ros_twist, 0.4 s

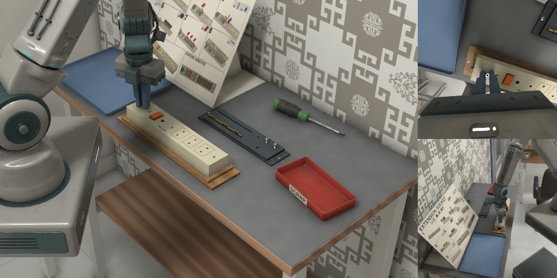R 251 352 63, 0 -1 -100, 91 -42 0, 8. Base. Camera 434 -976 951, -1 80 -60, 100 1 -1

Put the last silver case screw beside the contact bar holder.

twist: {linear: {x: 0.000, y: 0.000, z: 0.000}, angular: {x: -0.02, y: -0.01, z: 2.15}}
gripper: {position: 0.000}
cmd_vel: {linear: {x: 0.000, y: 0.000}, angular: {z: 0.000}}
